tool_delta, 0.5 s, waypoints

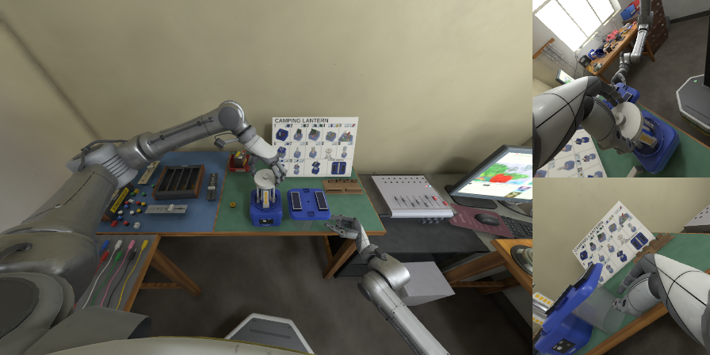R 244 612 352, -87 21 46, 47 0 88, 4, tips 16 36 134, 17 65 136, 7 47 80, -11 44 72. L -3 445 428, 3 100 -2, -92 3 39, 78, tips 11 -3 134, 26 -96 136, 7 -98 135, -11 -47 60. Base. Head 8 46. Camera 684, 0 72 69, 100 0 0

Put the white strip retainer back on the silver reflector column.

R500500500500500500499t499500500i500500500m500499499r500500500 L499501524500500500485t499487500i499504500m500508499r500500500 B500500500
